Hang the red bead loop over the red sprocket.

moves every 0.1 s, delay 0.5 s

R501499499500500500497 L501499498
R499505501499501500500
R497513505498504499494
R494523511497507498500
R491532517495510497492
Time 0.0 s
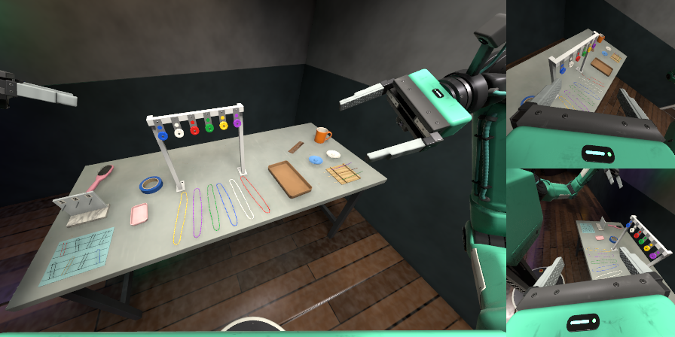C542 R545535320409541502485462591110e637591290 L397534350564552556572483433110e344577264

R490540521494512496500
R489544523494513496493
R488547524494514495500
R488546524493514495493
R489546524493514496500
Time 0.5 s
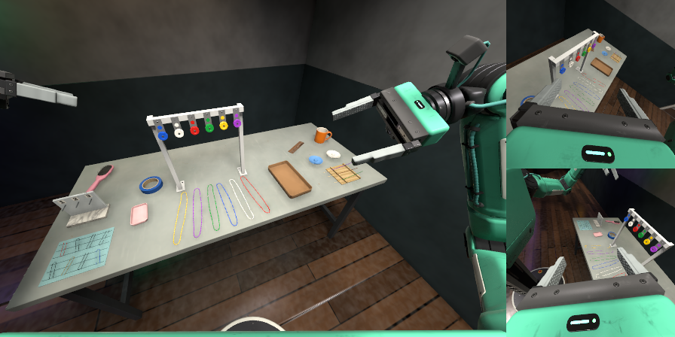C542 R542545326411544509493467594093e638594287 L397534350564552556572483433110e344577264

R489546524494514496492
R489546524494515495500
R489546524493515495493
R489546524493514496500e483518506
R488547524493514496493
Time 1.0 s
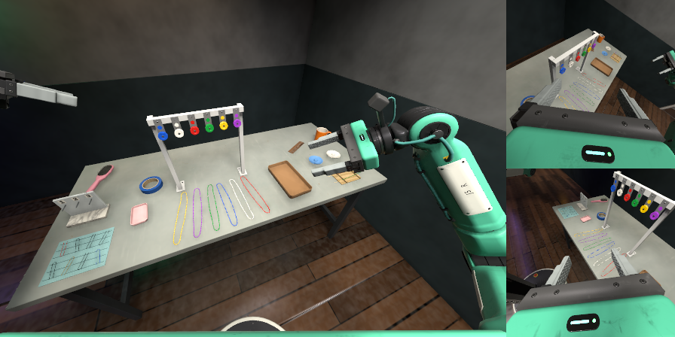C542 R535570339419553524515479597079e637600282 L397534350564552556572483433110e344577264

R489547524493514495500
R489547524493515495492
R490546523494515495500
R490546523494514495493 L501499499
R490546523493514496500
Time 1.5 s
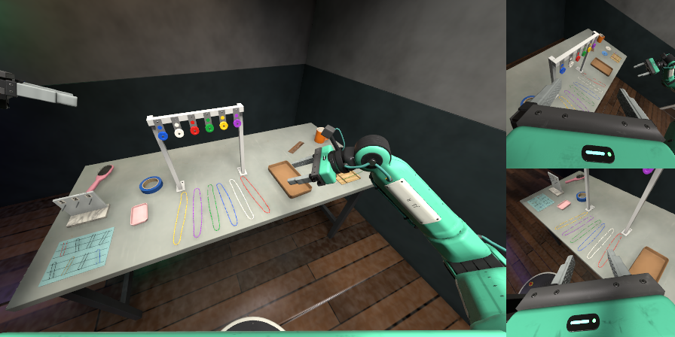C542 R529596353431563536538490592057e631609284 L397534350564552556572483433110e344577264

R489547524493515496493
R489547524493515495500
R489546523493514495492
R490546522494514496500
R490546522494514496495
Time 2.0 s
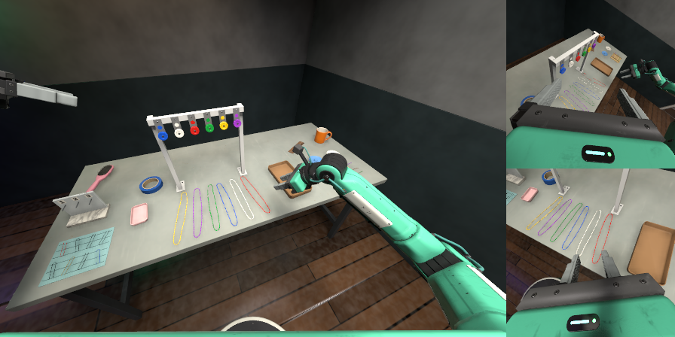C542 R523621366447573543560497580042e619618288 L397534350564552556572483433110e344577264

R491542521494514496500
R491538519494512496497
R493530515495510496500e471507508
R495522511497508497500
R498512506
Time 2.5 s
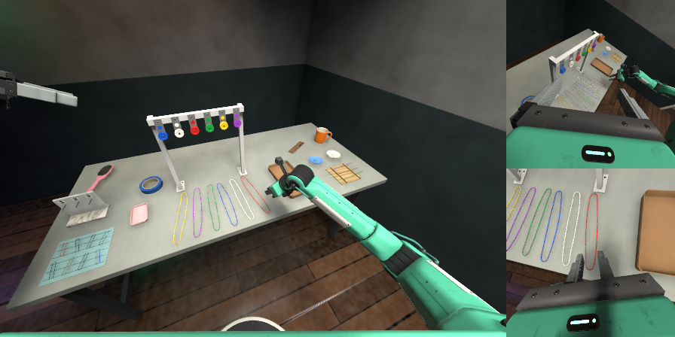C542 R518651377465582544578500562022e605629292 L398538349564552556573483433110e346581262

R500504502500502500500
hold
R501499499500500500500
hold
R499503501
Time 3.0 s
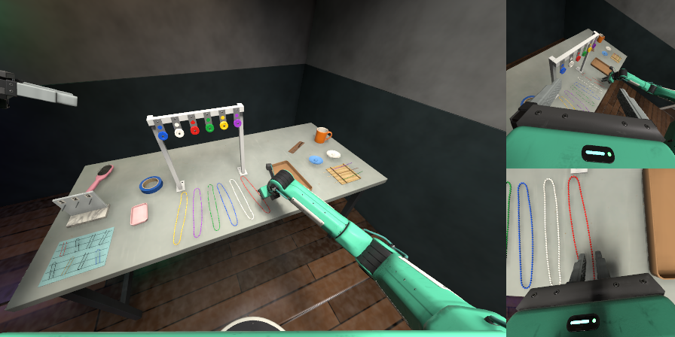C542 R515666385476587542587500549019e593633295 L398538349564552556573483433110e346580262

R498510504
R498515505500501500500
R498516504
R499515502
R500511501
R501506500
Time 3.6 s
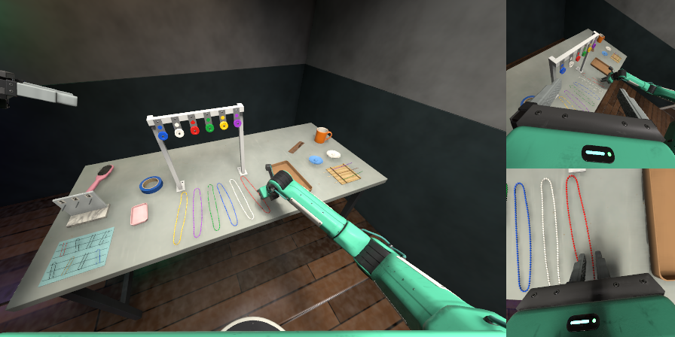C542 R514668385477588542587500549019e591633295 L398538349564552556573483433110e346580262

R501502500500500500481
hold
hold
R498502498
hold
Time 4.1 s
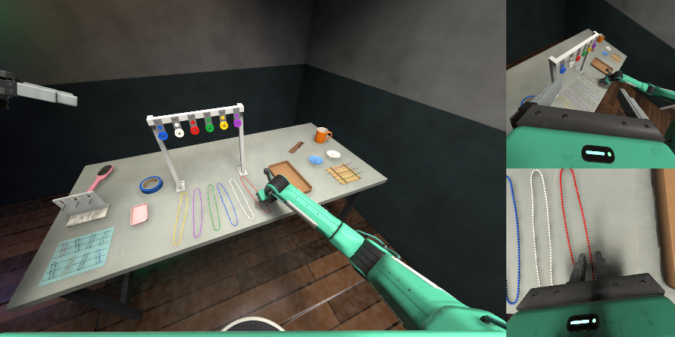C542 R513675387477588543588500548019e589634295 L398538349564552556573483433110e346580262

hold
hold
hold
hold
hold
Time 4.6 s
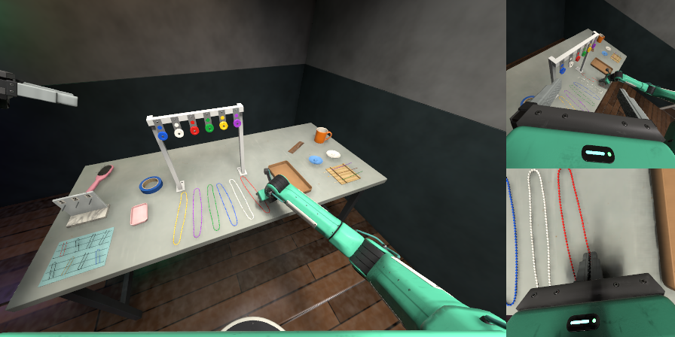C542 R512671389478588543588499547003e587630296 L397534350564552556572483433110e344577264

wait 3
R498498499501499501500
R498492499503497500500
R499482501507494498500
R499472503510492497500
R498462504512490496500
R497456505512489496500
R497453506513489496500
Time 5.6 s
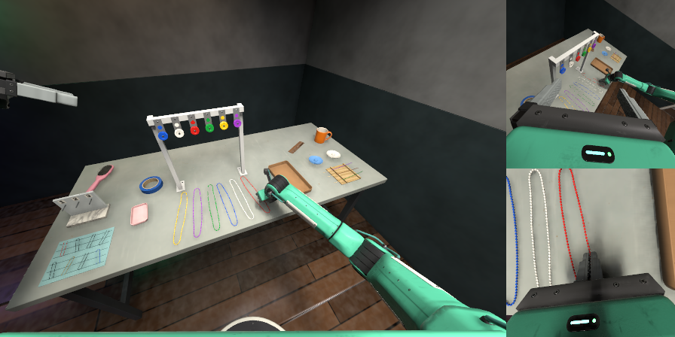C542 R513675388477587543587499549003e589634295 L398538349564552556573483433110e346581262

R496452508513489495500
R496452510513489495500
R495451510514489496500
R495451510514489496500
R495451511513489495500
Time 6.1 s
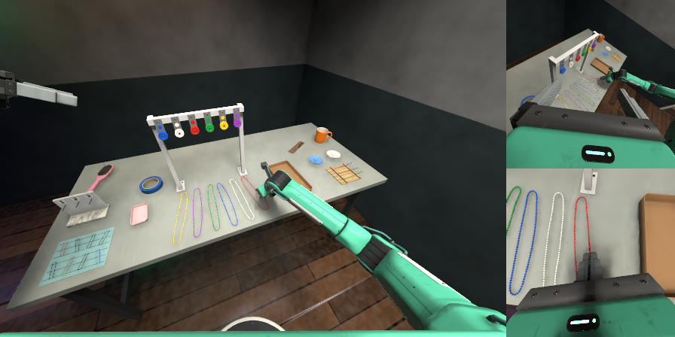C542 R511657390474579556577482561003e596628299 L398538349564552556573483433110e346580262

R493450511513489495500
R490452508513489496500
R486451507514488496500
R482451505514488496500
R477451503514489496500
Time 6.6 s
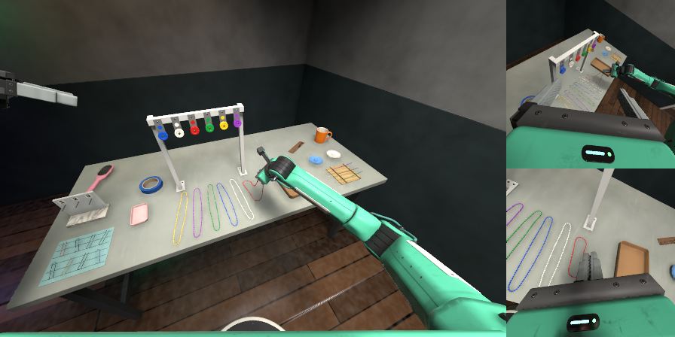C542 R509631396468566568561459568003e599618306 L398538349564552556573483433110e346580262

R473452502514489496500
R469454501514489495500
R466457499513488495500
R462465497513488496500
R460474496513489496500
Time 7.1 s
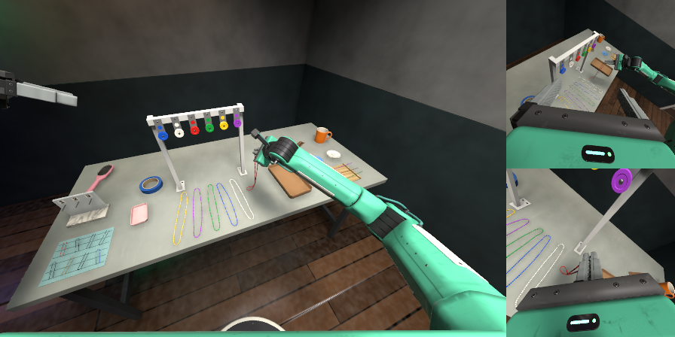C542 R501605400458551575542438566003e598607314 L398538349564552556573483433110e346580262

R459484495514489496500
R460492496514489496500
R464497496513489496500
R468499496513489496500
R473500496514489496500
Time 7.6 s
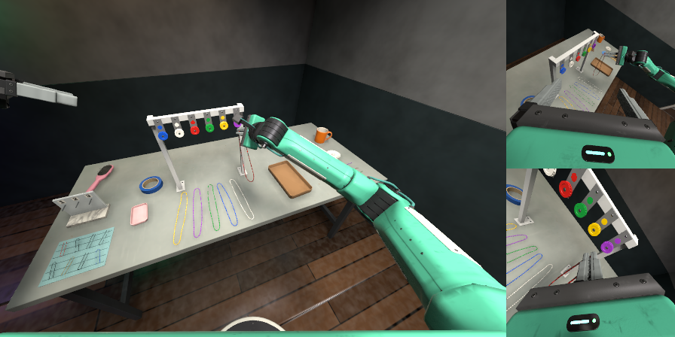C542 R482583400446537576522420555003e589597322 L398538349564552556573483433110e346580262

R477499496514489496500
R482499497512490496500
R486500498510491496500
R491500497508493497500
R496499498505496498500
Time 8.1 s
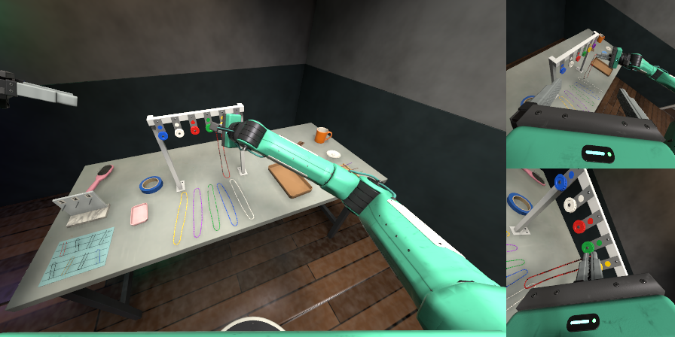C542 R461581399433523571505407536003e580596324 L398538349564552556573483433110e346580262

R499499498
hold
hold
hold
hold
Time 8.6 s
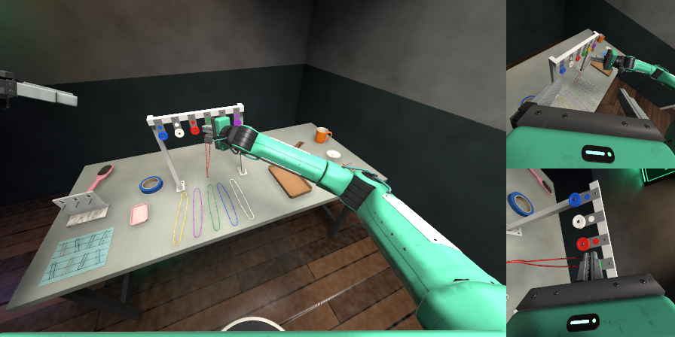C542 R453581398424515563494402517003e579592326 L398538349564552556573483433110e346580262

hold
R502498498
hold
R502498498
hold
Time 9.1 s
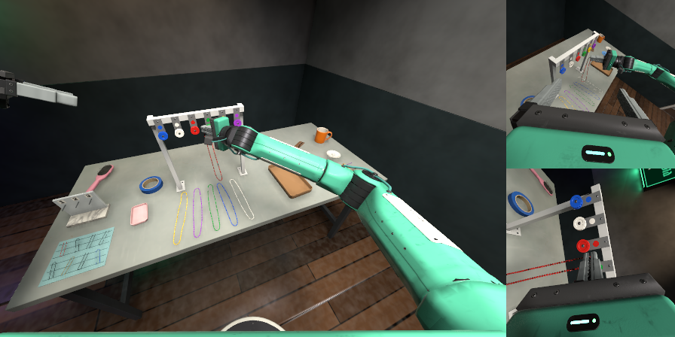C542 R452581398424515563494402516003e578592326 L398538349564552556573483433110e346580262

hold
hold
hold
hold
hold
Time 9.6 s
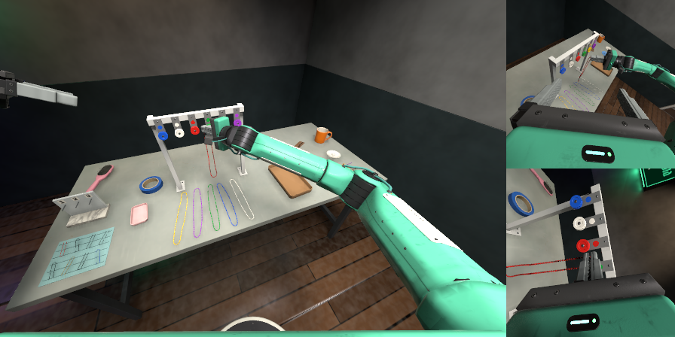C542 R453581398424515563494402516003e579592326 L398538349564552556573483433110e346580262

hold
hold
hold
hold
hold
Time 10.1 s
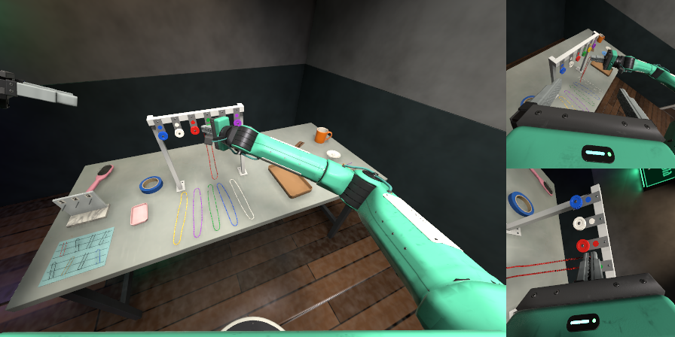C542 R453581398424515563494402516003e579591326 L398538349564552556573483433110e346580262

hold
hold
hold
hold
hold
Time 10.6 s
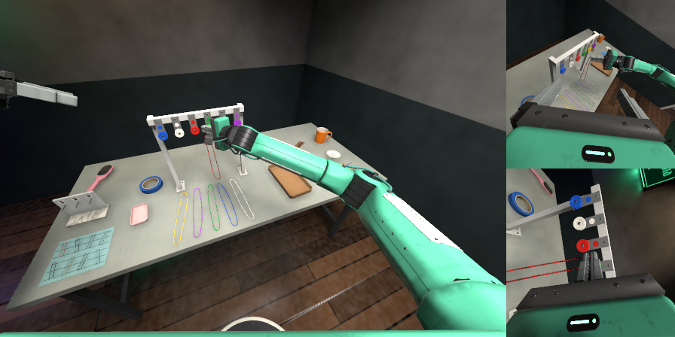C542 R453581398424515563494402516003e579592326 L398538349564552556573483433110e346580262

hold
hold
hold
hold
hold
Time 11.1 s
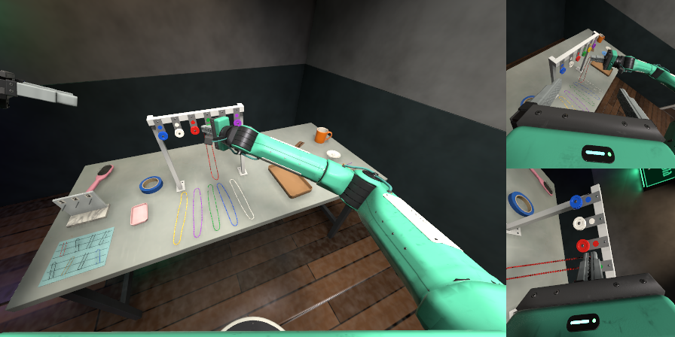C542 R453581398424515563494402516003e579592326 L398538349564552556573483433110e346580262

R500498500500499500500
R498498501
R495498503
R492498505
R490497507500499500500
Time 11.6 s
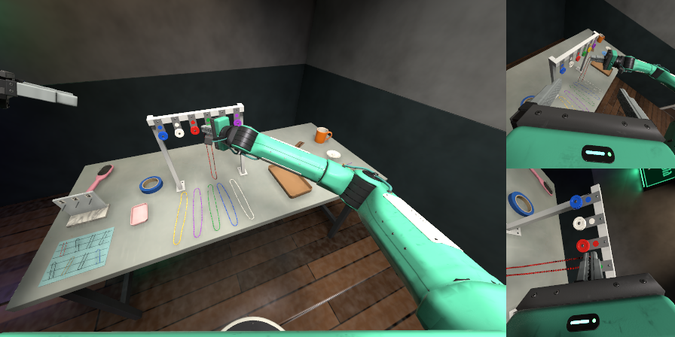C542 R453581398424515563494402516003e579592326 L398538349564552556573483433110e346580262

R490498509
R491498510
R492498509
R494499510
R495499510
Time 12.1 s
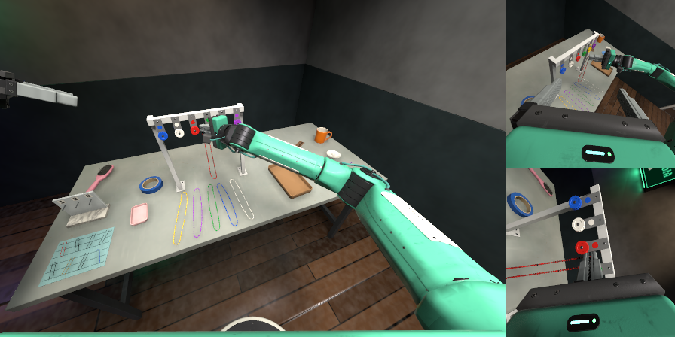C542 R449581400423516562493402516003e575589327 L398538349564552556573483433110e346580262

R497498508
R498498505
R497499501
R495499498
R493499495
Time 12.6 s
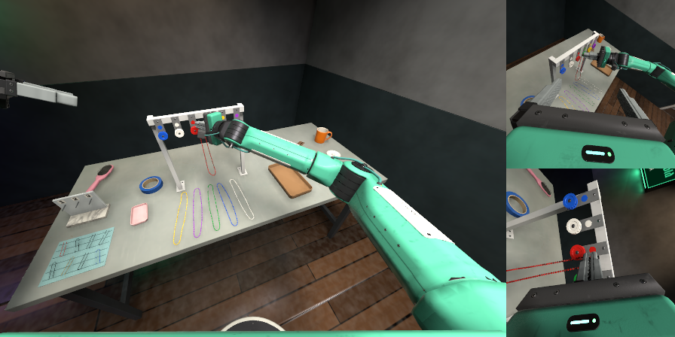C542 R445580406423516561493402516003e569585329 L398538349564552556573483433110e346580262

R491499494
R490499494
R490499494
R490499494
R490498494
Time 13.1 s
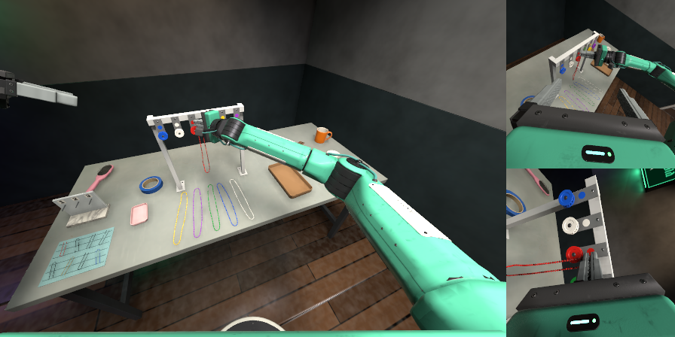C542 R442580408423516561493402516003e566584329 L398538349564552556573483433110e346580262

R491498494
R492500494
R495502496
R498504497
R500506498
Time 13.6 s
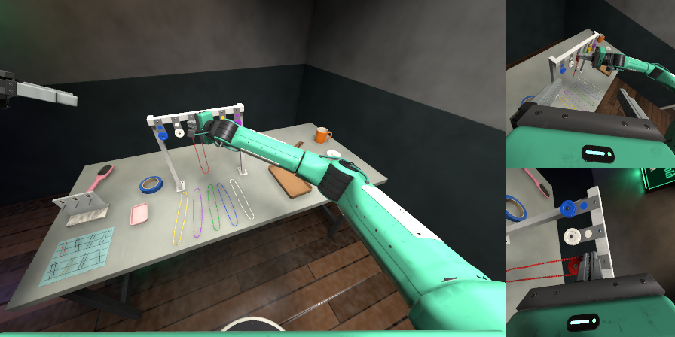C542 R436580405423516561493402516003e560585329 L399538349564552556573483433110e346580262

R501506498
R502504499
R502503499
hold
hold
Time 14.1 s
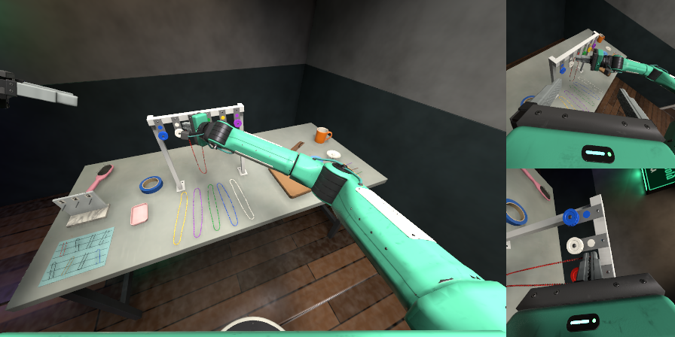C542 R432582404423516561493402516003e558588328 L399538349564552556573483433110e346580262

hold
hold
hold
hold
hold
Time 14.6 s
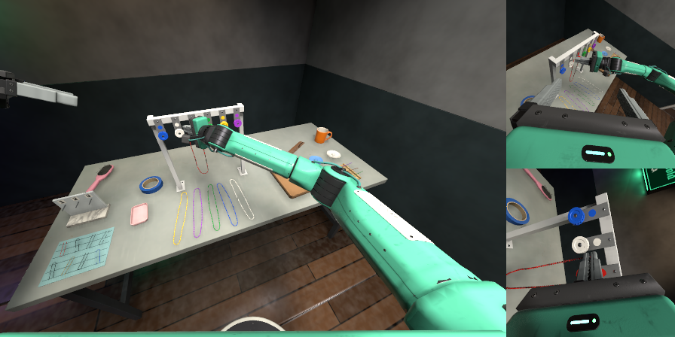C542 R432584404423516561493402516003e558589328 L399538349564552556573483433110e346580262

hold
hold
hold
hold
hold
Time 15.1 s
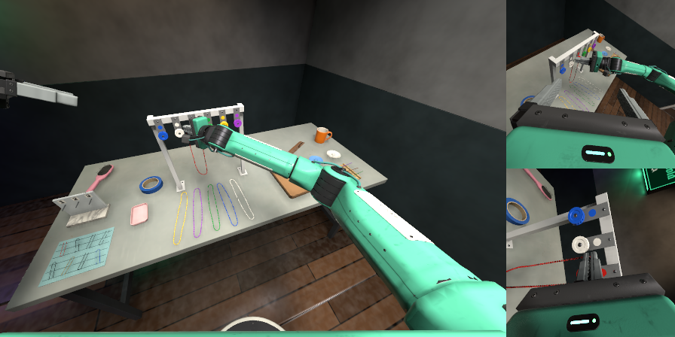C542 R432584404423516561493402516003e558589328 L399538349564552556573483433110e346580262

hold
hold
hold
hold
hold
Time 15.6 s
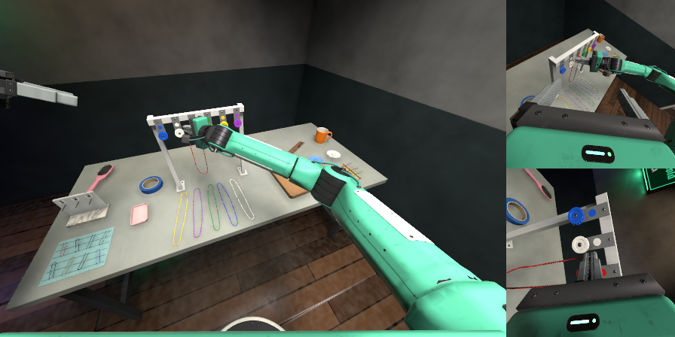C542 R432584404423516561493402516003e558589328 L399538349564552556573483433110e346580262

hold
hold
R501499498500500501512
hold
hold
